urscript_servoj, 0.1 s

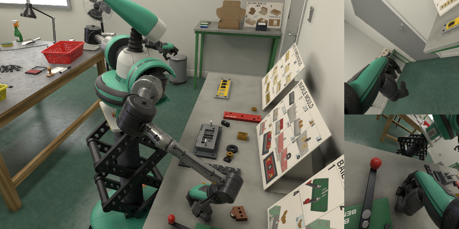R joints 83 127 -104 81 122 -98 -154, 45 -620 -5, 1 0 -100, -20 98 0, 13, tips 17 25 106, 18 63 107, 7 44 74, -10 40 66, -21 39 60. L joints 79 117 -80 133 38 -34 51, 442 470 128, 37 24 -90, -92 -4 -39, 14, tips 17 -27 106, 17 -67 108, 6 -44 74, -10 -40 66, -21 -39 60. Torso joints 221. Base. Camera -275 -1135 731, 35 79 -51, 91 -41 -1
servoj([1.4434, 2.2079, -1.8224, 1.4185, 2.1323, -1.7050, -2.6889]) # right
rq_move(220) # right
set_thumb([0.017, 0.025, 0.106]) # right
set_index([0.018, 0.063, 0.107]) # right
set_middle([0.007, 0.044, 0.074]) # right
set_ring([-0.010, 0.040, 0.066]) # right
set_little([-0.021, 0.039, 0.060]) # right
servoj([1.3855, 2.0443, -1.3888, 2.3198, 0.6630, -0.5900, 0.8919]) # left
rq_move(219) # left
set_thumb([0.017, -0.027, 0.106]) # left
set_index([0.017, -0.067, 0.108]) # left
set_middle([0.006, -0.044, 0.074]) # left
set_ring([-0.010, -0.040, 0.066]) # left
set_little([-0.021, -0.039, 0.060]) # left
set_torso([0.221])
set_base([0.000, 0.000, 0.0000])

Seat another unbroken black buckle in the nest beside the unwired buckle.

servoj([1.4474, 2.2009, -1.8327, 1.4096, 2.1325, -1.7000, -2.6958]) # right
rq_move(233) # right
set_thumb([0.017, 0.030, 0.106]) # right
set_index([0.018, 0.062, 0.107]) # right
set_middle([0.007, 0.044, 0.071]) # right
set_ring([-0.010, 0.040, 0.063]) # right
set_little([-0.021, 0.040, 0.058]) # right
servoj([1.3862, 2.0442, -1.3864, 2.3230, 0.6635, -0.5943, 0.8921]) # left
rq_move(218) # left
